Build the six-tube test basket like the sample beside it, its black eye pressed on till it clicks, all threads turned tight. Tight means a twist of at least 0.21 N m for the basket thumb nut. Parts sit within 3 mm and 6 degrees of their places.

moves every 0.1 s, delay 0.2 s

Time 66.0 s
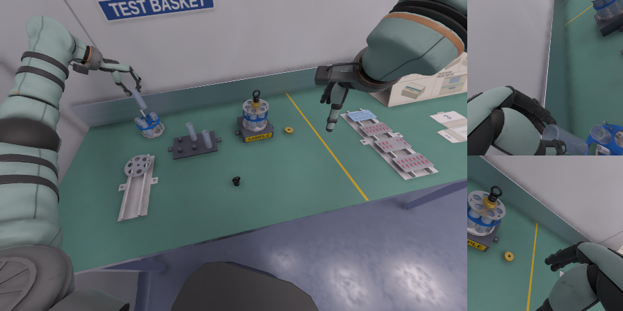C553 R550553321500600500525500597081t513490603i518589604m503590605e603496252 L405566383500600500429500429018t514477605i519447606m504447605e396543299

L502497498
hold
L502498498
hold
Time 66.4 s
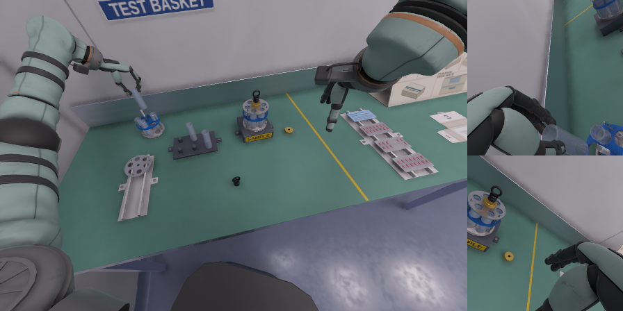C553 R550553321500600500525500597081t513490603i518589604m503590605e603496252 L405566383500600500429500429018t513477605i519447606m503446605e396543299

L501498498
hold
L501500498
L502503497500500499500
L502507497
L501511498500500499500
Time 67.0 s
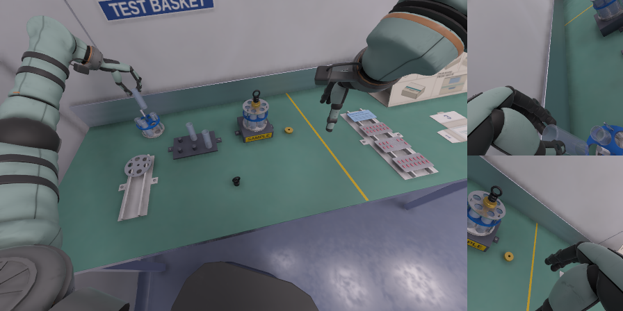C553 R550553321500600500525500597081t513490603i518589604m503590605e603496252 L405566383500600500429500429018t513477605i519447606m503446605e396544299

L501513498
L501515498
L501516498
L501516498
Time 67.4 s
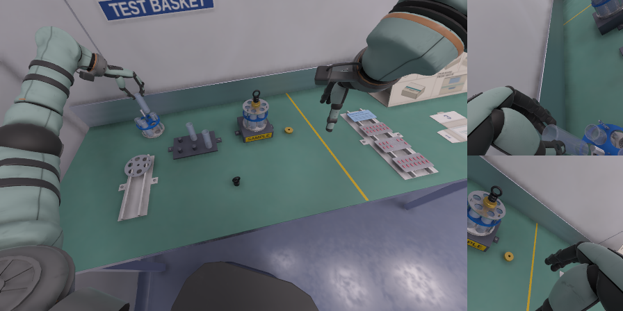C553 R550553321500600500525500597081t513490603i518589604m503590605e603496252 L406572383502600500429501429018t513477605i519447606m503446605e395547298

L501517498
L501518498
L500518498
L500516498
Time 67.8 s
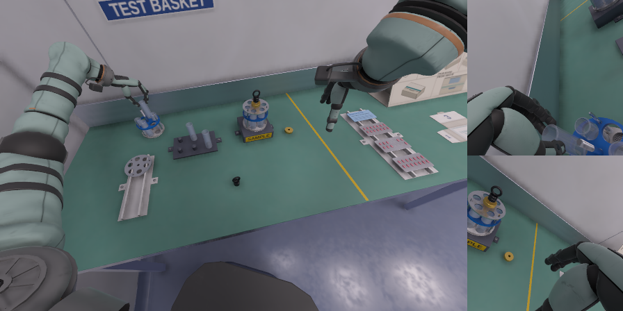C553 R550553321500600500525500597081t513490603i518589604m503590605e603496252 L406580383502600500429501429018t513477605i519447606m503446605e394551297

L501513498
L501509498
L501505498
hold
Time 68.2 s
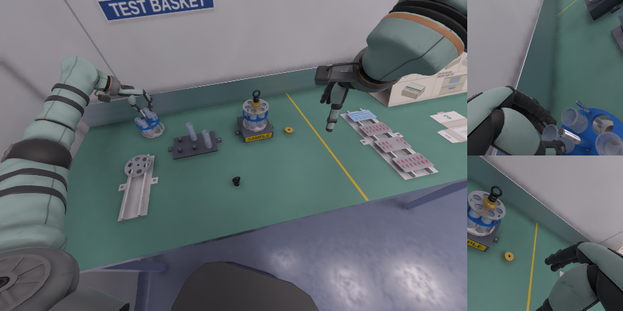C553 R550553321500600500525500597081t513490603i518589604m503590605e603496252 L406588382502600500429501429018t513477605i519447606m503446605e394555296

hold
hold
Lt500493499i499505499m500502500
Lt500499500i500501500m500501500
Lt500501500i500499500m500499500
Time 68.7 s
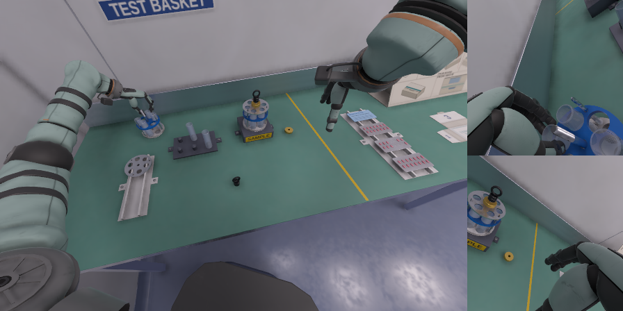C553 R550553321500600500525500597081t513490603i518589604m503590605e603496252 L406590382502600500429501429018t513477605i519447606m503446605e394556296

Lt500501500i500498500m500498500
Lt500502500i500498500m500497500
Lt500502500i500497500m500497500
Lt500506499i500493499m500494499
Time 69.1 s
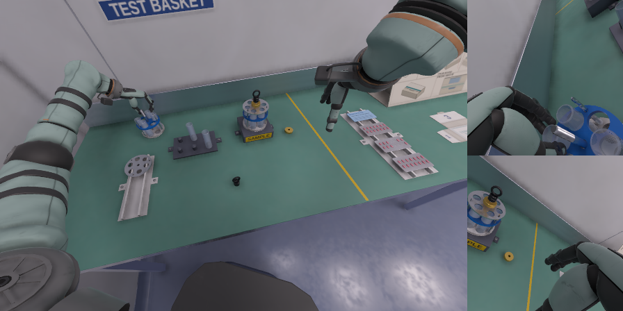C553 R550553321500600500525500597081t513490603i518589604m503590605e603496252 L406590382502600500429501429022t513479605i519445606m503445605e394556296

Lt500504500m500495500
Lt500502500i499496500
Li499499500
hold
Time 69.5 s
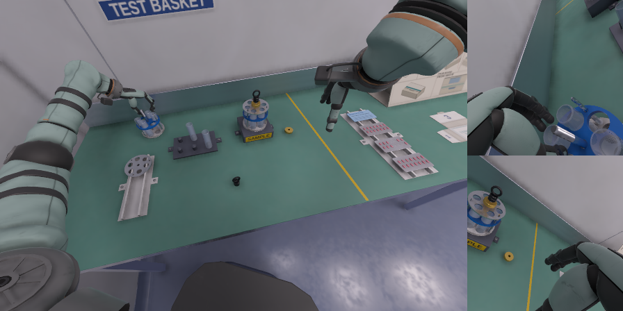C553 R550553321500600500525500597081t513490603i518589604m503590605e603496252 L406590382502600500429501429032t513483604i519439605m503439605e394556296

hold
L501495499
L501489499
L501480498
L501472498
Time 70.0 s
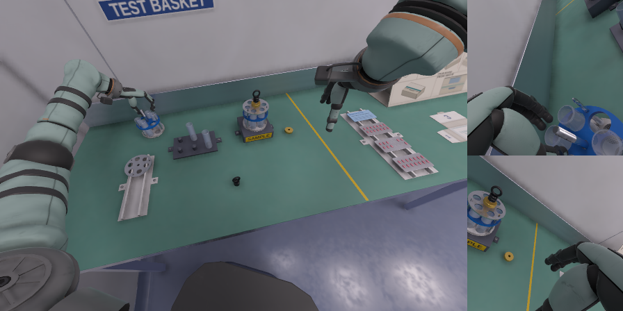C553 R550553321500600500525500597081t513490603i518589604m503590605e603496252 L406589383502600500429501429033t513484605i518438605m503438605e394556296

L508470494501503501500
L520472488503506503500
L531480483505509504500
L541492478506513505500
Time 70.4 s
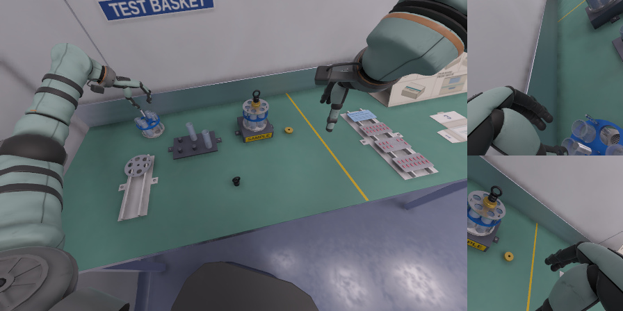C553 R550553321500600500525500597081t513490603i518589604m503590605e603496252 L408578381500600501427501432033t513484605i518438605m503438605e394552297

L546501474507515506500
L547505474508515505500
L547506474509515504500
L547507474509515504500
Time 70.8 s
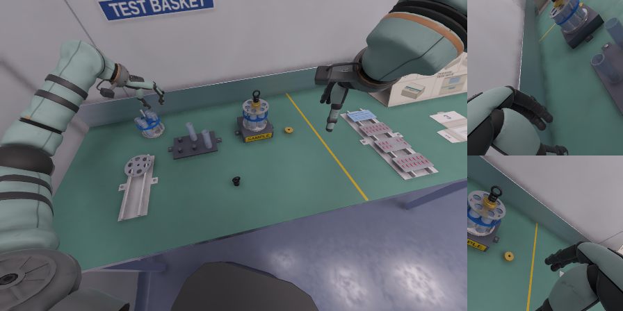C553 R550553321500600500525500597081t513490603i518589604m503590605e603496253 L426576372492599512415500447033t513484605i518438605m503438605e388553291

L546507475508515504500
L543507476508514503500
L534507481506511502500
L521508488504507501500
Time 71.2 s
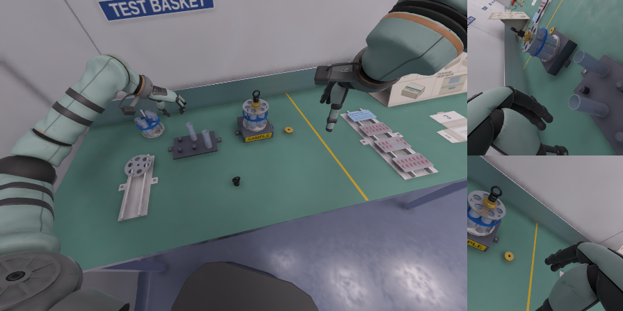C553 R550553322500600500525500597081t513490603i518589604m503590605e603497253 L445579362490596527406499466033t513484605i518438605m503438605e387558289

L511505493502504500500
L505501496
hold
L500499499
